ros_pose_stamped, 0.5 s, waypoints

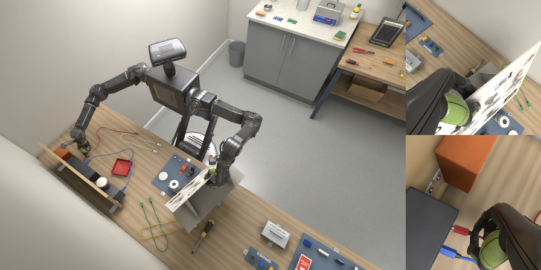R 606 -321 58, 23 50 -83, -2 -85 -52, 0, tips 18 44 105, 19 53 106, 7 45 63, -10 43 56, -22 42 51. L 409 502 406, 23 -66 -71, -49 -71 50, 0, tips 16 -43 121, 22 -57 124, 5 -54 122, -10 -44 56, -22 -42 51. Base. Camera 691 735 1364, -41 -33 -85, -56 83 -5
right_pose: {position: {x: 0.6061, y: -0.3205, z: 0.0583}, orientation: {x: -0.956, y: 0.041, z: -0.109, w: 0.268}}
right_gripper: {position: 0.0000}
right_thumb: {thumb_x: 0.0175, thumb_y: 0.0438, thumb_z: 0.1049}
right_index: {index_x: 0.0192, index_y: 0.0531, index_z: 0.1063}
right_middle: {middle_x: 0.0068, middle_y: 0.0448, middle_z: 0.0626}
right_ring: {ring_x: -0.0103, ring_y: 0.0431, ring_z: 0.0561}
right_little: {little_x: -0.0220, little_y: 0.0420, little_z: 0.0509}
left_pose: {position: {x: 0.4092, y: 0.5020, z: 0.4058}, orientation: {x: 0.903, y: -0.203, z: 0.198, w: 0.322}}
left_gripper: {position: 0.0000}
left_thumb: {thumb_x: 0.0156, thumb_y: -0.0431, thumb_z: 0.1212}
left_index: {index_x: 0.0223, index_y: -0.0574, index_z: 0.1238}
left_middle: {middle_x: 0.0054, middle_y: -0.0541, middle_z: 0.1221}
left_ring: {ring_x: -0.0102, ring_y: -0.0438, ring_z: 0.0560}
left_little: {little_x: -0.0220, little_y: -0.0419, little_z: 0.0511}
base: {forward: 0.0000, left: 0.0000, turn_left: 0.000}

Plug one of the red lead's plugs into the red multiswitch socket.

right_pose: {position: {x: 0.6160, y: -0.3122, z: 0.0641}, orientation: {x: -0.955, y: 0.035, z: -0.112, w: 0.271}}
right_thumb: {thumb_x: 0.0239, thumb_y: 0.0696, thumb_z: 0.0794}
right_index: {index_x: 0.0274, index_y: 0.0231, index_z: 0.0800}
right_middle: {middle_x: 0.0068, middle_y: 0.0448, middle_z: 0.0625}
right_ring: {ring_x: -0.0104, ring_y: 0.0434, ring_z: 0.0560}
right_little: {little_x: -0.0216, little_y: 0.0420, little_z: 0.0508}
left_pose: {position: {x: 0.4118, y: 0.5026, z: 0.4052}, orientation: {x: 0.903, y: -0.202, z: 0.197, w: 0.323}}
left_thumb: {thumb_x: 0.0216, thumb_y: -0.0883, thumb_z: 0.0835}
left_index: {index_x: 0.0202, index_y: -0.0380, index_z: 0.1143}
left_middle: {middle_x: 0.0044, middle_y: -0.0329, middle_z: 0.1082}
left_ring: {ring_x: -0.0101, ring_y: -0.0439, ring_z: 0.0564}
left_little: {little_x: -0.0214, little_y: -0.0411, little_z: 0.0518}
base: {forward: 0.0002, left: 0.0000, turn_left: 0.000}
